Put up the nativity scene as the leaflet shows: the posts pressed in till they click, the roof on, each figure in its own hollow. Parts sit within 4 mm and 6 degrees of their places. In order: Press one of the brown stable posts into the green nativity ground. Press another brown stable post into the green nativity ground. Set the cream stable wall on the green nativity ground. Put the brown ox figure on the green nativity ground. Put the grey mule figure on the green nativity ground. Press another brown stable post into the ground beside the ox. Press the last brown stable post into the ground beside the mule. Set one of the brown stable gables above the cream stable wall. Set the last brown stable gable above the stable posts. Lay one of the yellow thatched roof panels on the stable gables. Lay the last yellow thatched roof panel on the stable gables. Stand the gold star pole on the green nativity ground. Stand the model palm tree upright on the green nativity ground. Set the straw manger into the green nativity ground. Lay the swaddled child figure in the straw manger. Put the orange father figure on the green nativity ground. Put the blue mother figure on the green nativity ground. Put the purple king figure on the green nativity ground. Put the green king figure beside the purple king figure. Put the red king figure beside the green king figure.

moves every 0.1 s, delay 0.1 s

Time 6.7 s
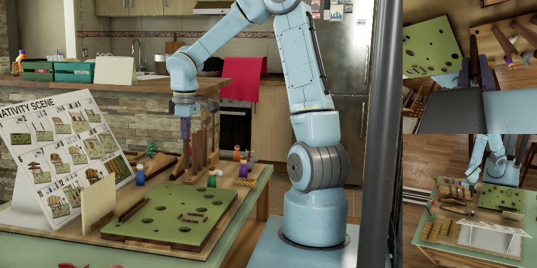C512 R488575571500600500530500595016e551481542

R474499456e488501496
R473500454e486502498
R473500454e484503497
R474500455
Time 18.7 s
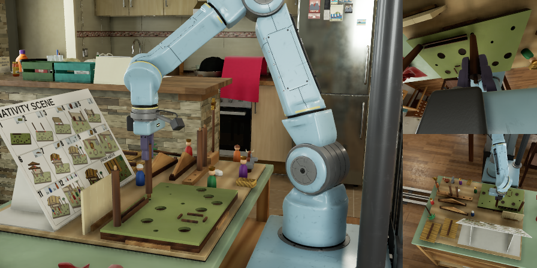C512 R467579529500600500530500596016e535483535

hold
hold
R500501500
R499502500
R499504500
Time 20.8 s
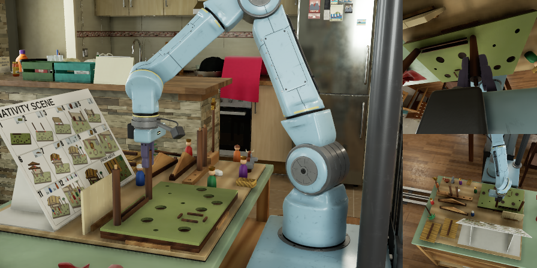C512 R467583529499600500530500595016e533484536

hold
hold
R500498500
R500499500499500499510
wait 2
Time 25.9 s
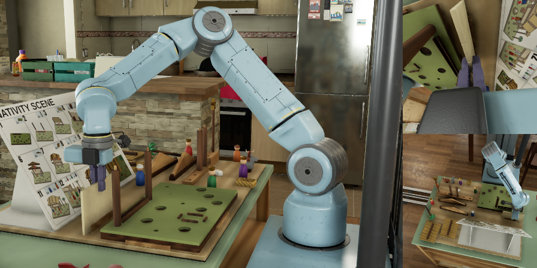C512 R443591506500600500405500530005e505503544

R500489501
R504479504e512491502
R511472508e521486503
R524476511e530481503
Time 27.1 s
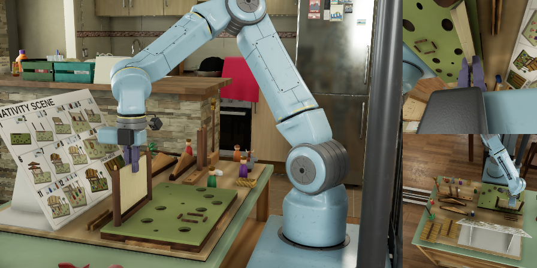C512 R462581510500600499405501530005e525490544

R500500500
hold
hold
R500502500501500500500
R500503501
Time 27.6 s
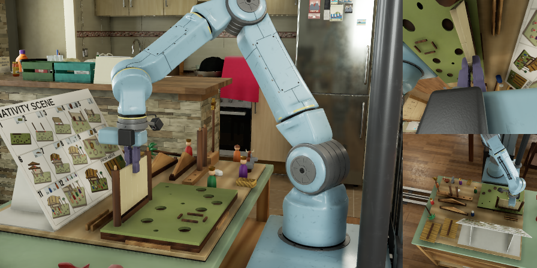C512 R462581510500600500405500530005e524490544

R500504501
R500504500
R500506500
R500507500
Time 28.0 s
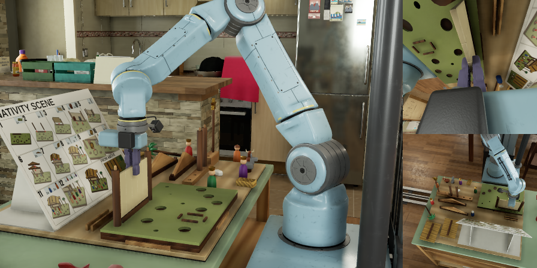C512 R462583510500600500405500530005e524490544

R500506500
R500506500
hold
hold
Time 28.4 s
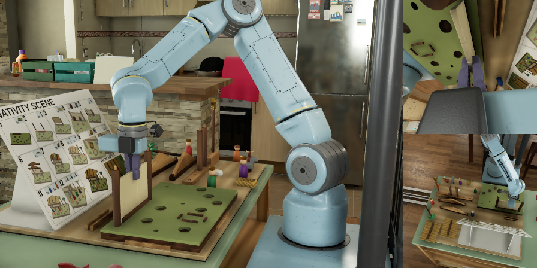C512 R462585510500600500405500530005e522491545

R500501500
R500501500500500500510
R500500500500500500509
hold
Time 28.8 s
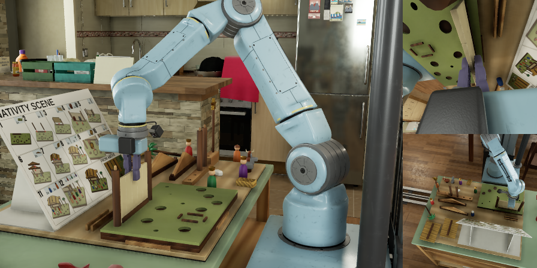C512 R462585510500600500404500530013e522491545

hold
hold
R501499500
R503498499
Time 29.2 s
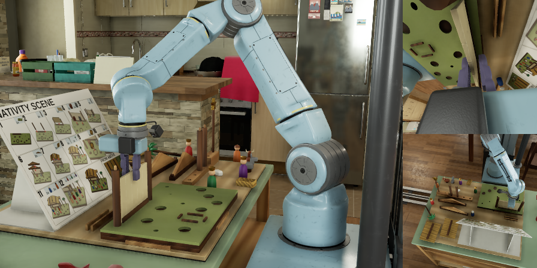C512 R462585510500600500405500530015e522491545

R502494499
R502489500
R505480500
R512475502499500500516
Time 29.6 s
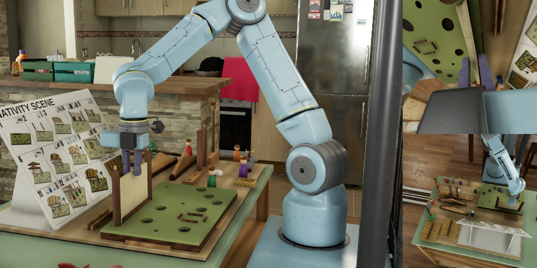C512 R464581510500600500405500530015e524490544

R522482510498499501500
R530491519498498501500
R530497524497498500500
R527500526497499500500
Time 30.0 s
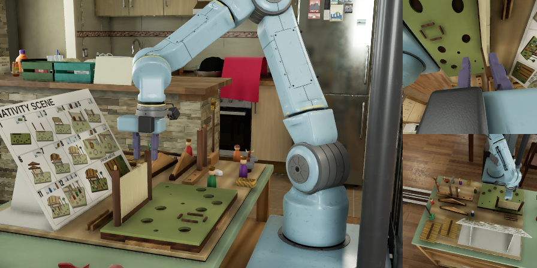C512 R474574515499600498404500528031e539484542

R525500528498499500500
R524500528498498501500
R522500528497498501500
R522500529497498500500
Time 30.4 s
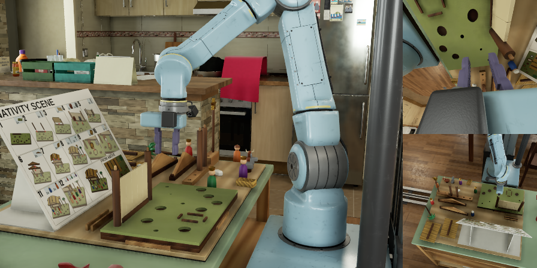C512 R485575527498600494403500525031e553480541

R523500530497498500500
R524500533
R526500537497498500500
R527500540496498501500
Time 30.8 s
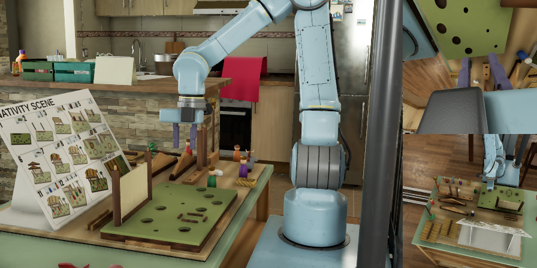C512 R496575543498599489403500522031e567481546

R529500544496498501500
R528500543497498500500
R527500543497497500500
R528500544497497500500
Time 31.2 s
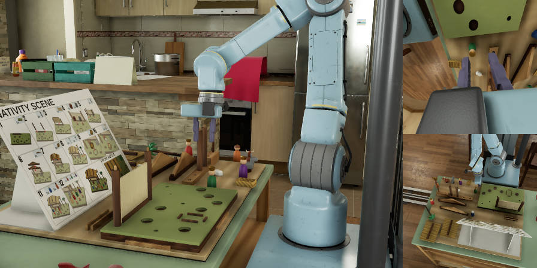C512 R509574563497598483402500519031e582486557

R528500545497498500500
R527500545496498500500
R527500545496498500500
R526500544497498500500
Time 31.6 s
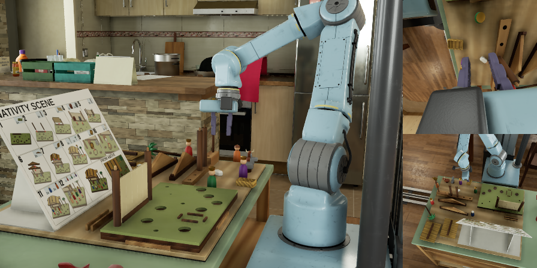C512 R520574580496597477401500516031e590492563

R526501545497497500500
R526502545497497500500
R525509543497498500500
R524518541497498500500
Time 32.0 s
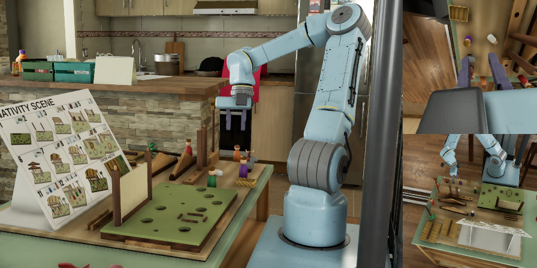C512 R531575600497596473401500512031e597499571

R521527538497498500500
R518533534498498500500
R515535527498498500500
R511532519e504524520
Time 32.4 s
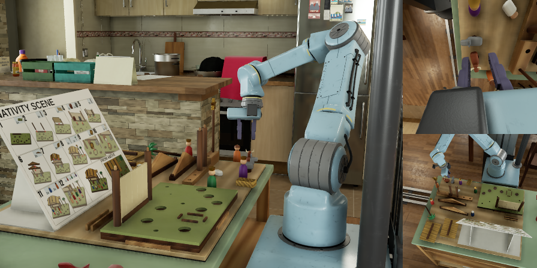C512 R541589617497594467400500509031e601512584

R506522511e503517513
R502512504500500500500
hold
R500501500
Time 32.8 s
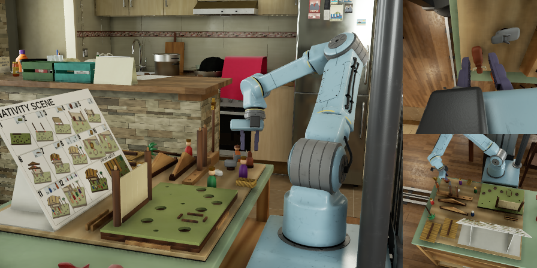C512 R543596620497594467400500509031e602517588

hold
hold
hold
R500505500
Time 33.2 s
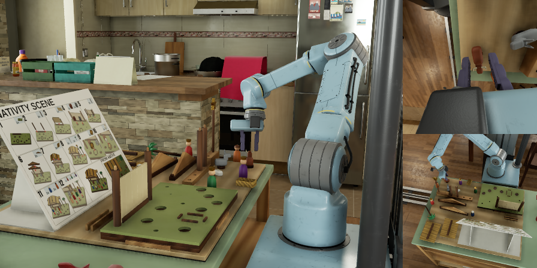C512 R543596620497594467400500509031e602517588

R499510500
R499516500499500500500
R500519499
R500518500
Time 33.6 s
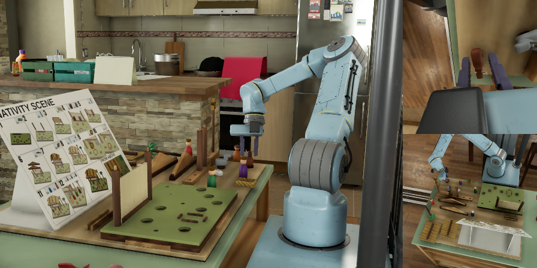C512 R543602620497594466400500509031e602521590

R499515500
R498510500
R499505500
hold
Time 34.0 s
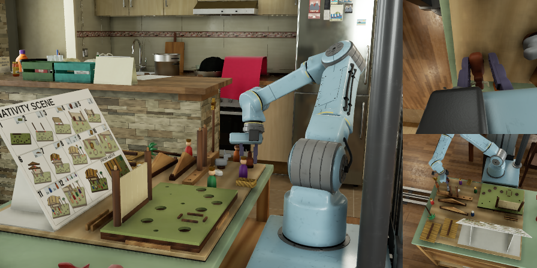C512 R542607620497594466400500509031e602523592

hold
R499500500500500500484
hold
hold
hold
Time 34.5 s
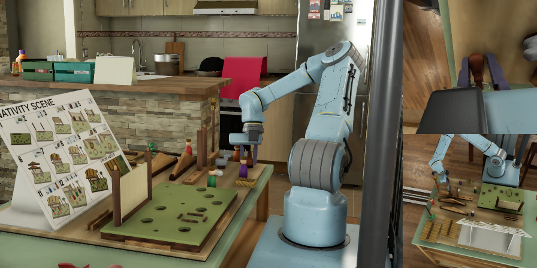C512 R542607620497594466400500509022e602523592

hold
hold
R500499500
R500495500500501500490
R499489499
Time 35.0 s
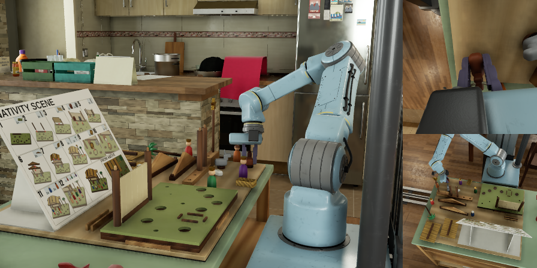C512 R542607620497594466400500509021e602523592

R496476493500503500500e501487490
R491464485500506500500e501478483
R486460476500509500500e500473478
R481464469500512500500
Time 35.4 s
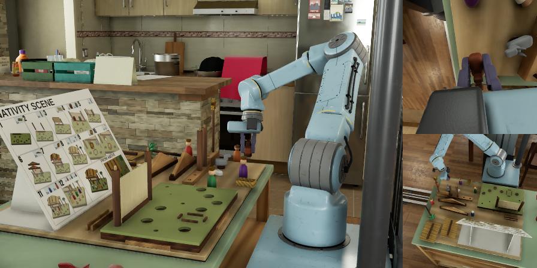C512 R539594615495594467401500516021e602517588

R477474462500515500500
R474483456500518500500
R473492455499519500500
R473497455499519501500
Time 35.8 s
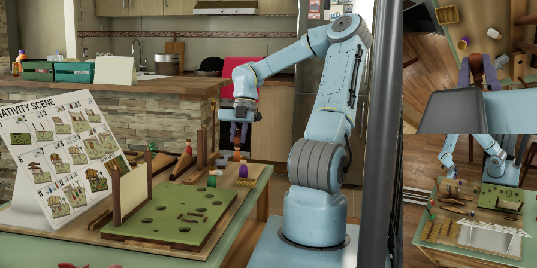C512 R529584598488594469408501539021e600505577

R473500455500519501500
R473500455500518501500
R472500455500518501500
R472500454500519500500
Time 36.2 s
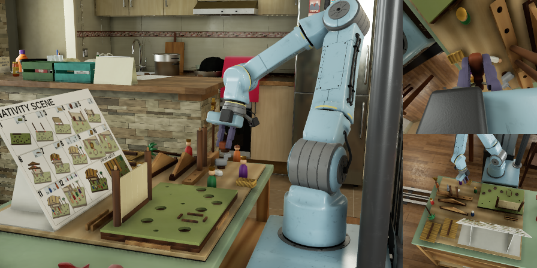C512 R515584575478594475425500566021e592493565

R473500454500519500500
R473500455500519501500
R472500455500518501500
R472500455500518500500
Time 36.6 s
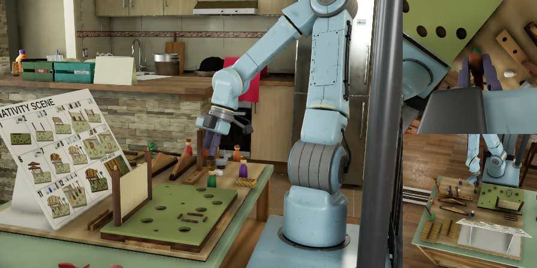C512 R503584555472594482447500585021e578483551

R472500454500519500500
R474499456500518501500
R480499465499514501500
R484500473499511501500
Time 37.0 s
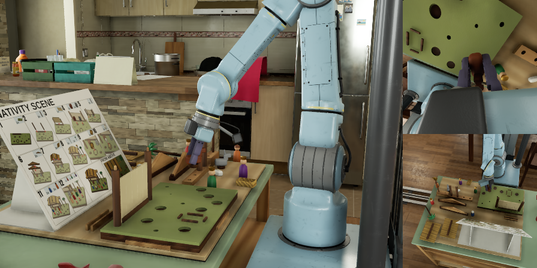C512 R492584537468594491471500596021e565477533

R486500478500509500500
R487500478500509500500
R488500481500508500500e489499485
R490500485500507500500e492500493
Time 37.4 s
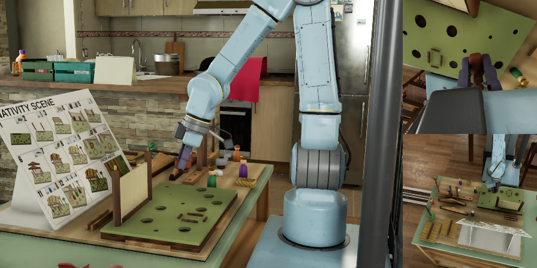C512 R487584527467594495484500599021e559476523

R490500485500506500500e493500495
R491500484500506500500e493500496
R491500485500506500500e493500498
R491500484500506500500e492501500
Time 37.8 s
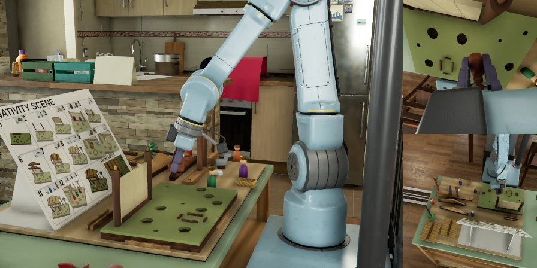C512 R483584521466594498494500600021e555476521

R491502484500507500500e490501501
R491503484500507500500e488502502
R490503484500507500500e487502502
R491502484500507500500e487502502
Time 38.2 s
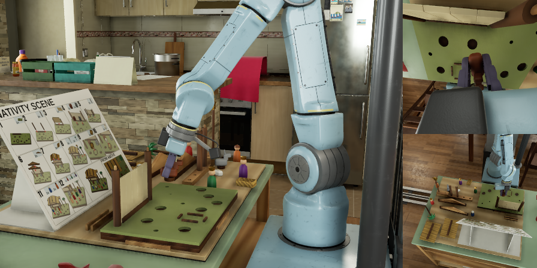C512 R479585514466594502504499600021e550477522

R491503484500507500500e486503502
R490507483499507500500e480505503
R489513481499508500500e472507504
R488517480500509500500e466509503
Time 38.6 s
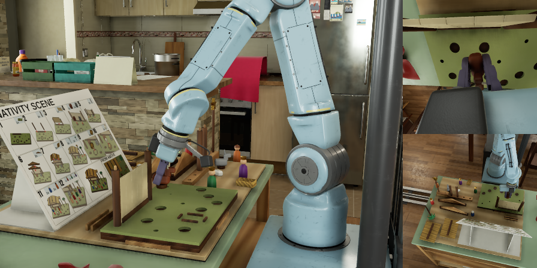C512 R475588507467594504513500599021e545478523

R488519479500509500500e463512502
R488522479500509500500e462514497
R489524481500508501500e463515492
R492517487500505501500
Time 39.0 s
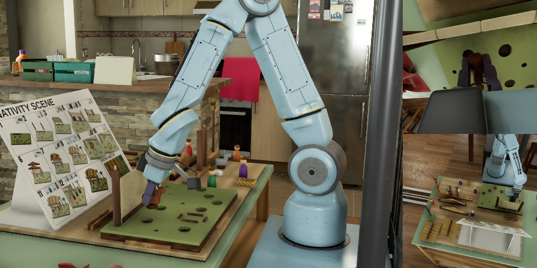C512 R469597498468594509526500597021e528483523

R497508494500503500500
R500503498
hold
hold
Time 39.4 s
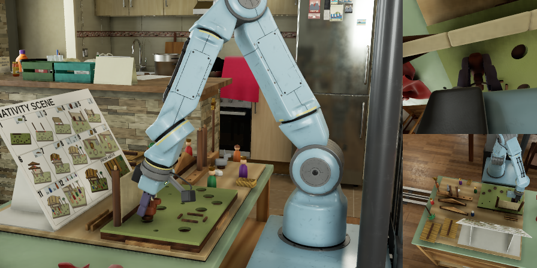C512 R468601496468594510530500595021e521487521

R500500500
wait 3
R500499500
Re507504501
Re512507502
Re515510502
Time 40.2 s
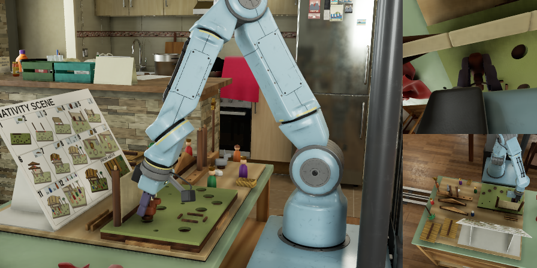C512 R468601495468594510530500595021e524488522

Re516510501
Re515511501
Re513510501
Re511509501
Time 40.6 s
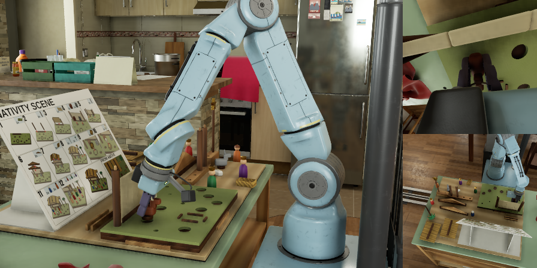C512 R468600495468594510530500595021e529492522

R500501500e508507500
R500501500e503504500
hold
R500500500
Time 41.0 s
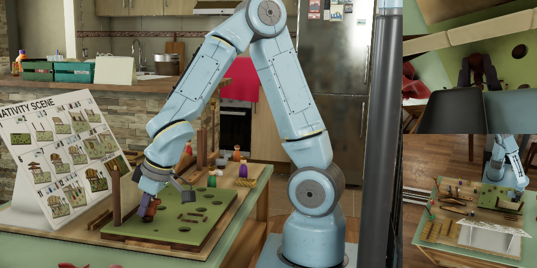C512 R468601495468594510530500595021e532495522

hold
hold
R500502500
R499503501499500499500
R499504501
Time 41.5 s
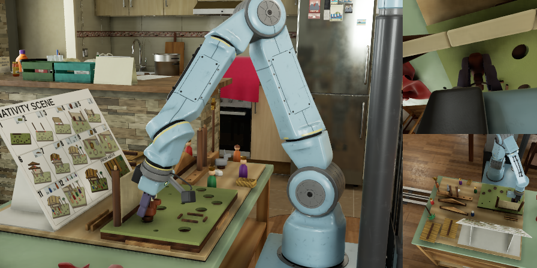C512 R468601495468594510530500595021e532495522

R500504500
R501505499
R500504500
R500503500
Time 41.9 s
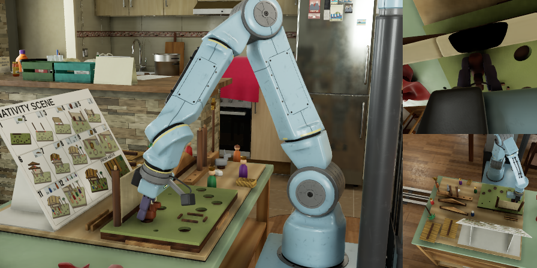C512 R468603496469594510530500595021e530495523

R500502500500500500510
hold
hold
hold
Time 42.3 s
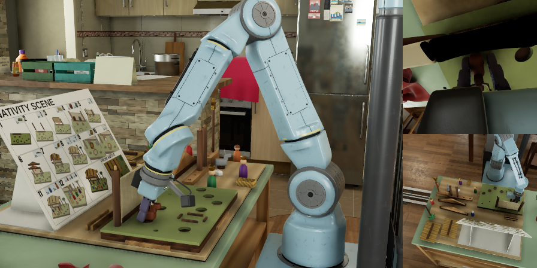C512 R468604496469594510530500595031e529496523

hold
R499499498
R499497497
R499493498
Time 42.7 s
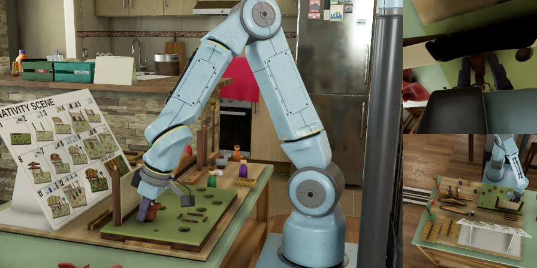C512 R468603495469594510530500595031e529496523

R500488499
R500477500
R501468503
R505472511500499500500
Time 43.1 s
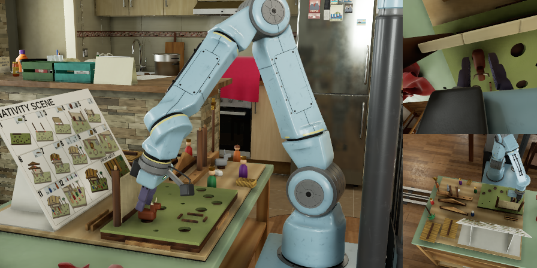C512 R468593495469594510530500595031e538493522

R509481520500498500500
R515490532500497500500
R520497541500496500500
R520500542500496500500
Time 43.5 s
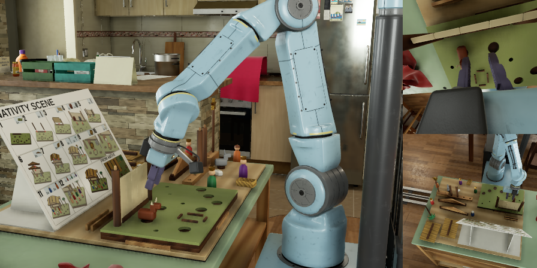C512 R473588506468594508527500596031e549490519

R518500540501496500500
R518500540501496500500
R520500542500496500500e513499491
R520499545500496500500e510499498
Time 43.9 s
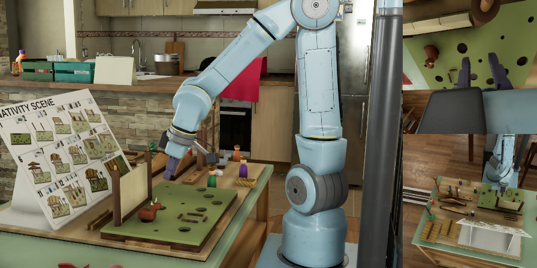C512 R481588524468594507521500598031e559488511

R522500551500495500500e507500502
R523500552500495500500
R521500549501495499500
R520500550501495499500
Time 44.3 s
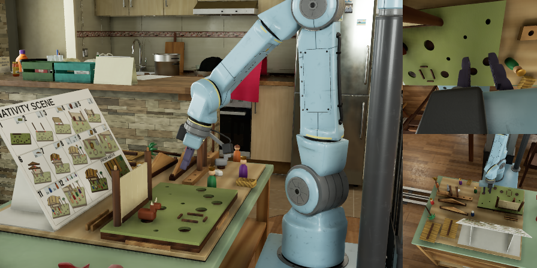C512 R490588545467594504515501599031e562488512

R520501550500495500500
R519500550500495500500
R518500550501496500500
R518500550501496500500
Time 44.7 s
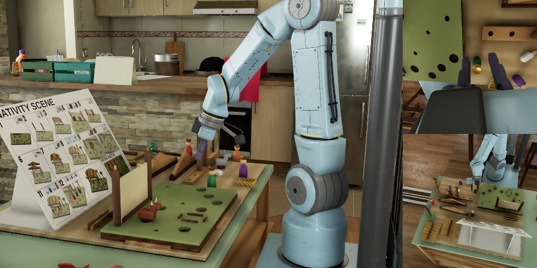C512 R499588567467594502507501600031e560489519

R518500550500495500500
R518500551500495500500
R517501551501496500500
R517501550501496500500
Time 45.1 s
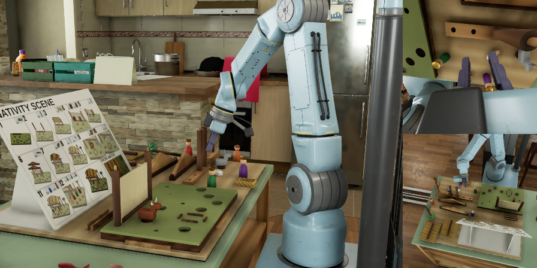C512 R507588590467594500500500600031e558490532

R516502549500496500500
R514506546500496500500e501512537
R511515537500497500500e502513536
R508519526500498500500
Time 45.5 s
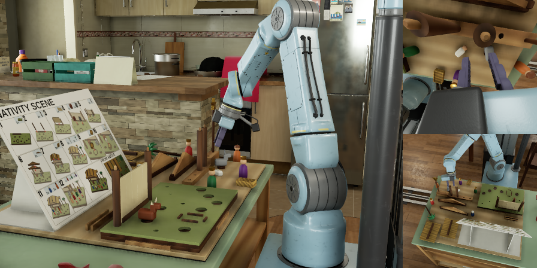C512 R513590610467594498494500600031e557495548

R504515515
R502509507
hold
hold
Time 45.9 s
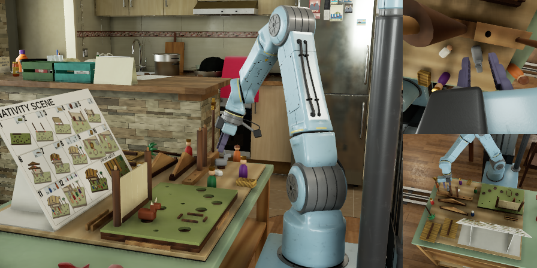C512 R515596616467594497493501600031e557499557

hold
hold
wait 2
R501500502 B500501500
R501500503 B500503500
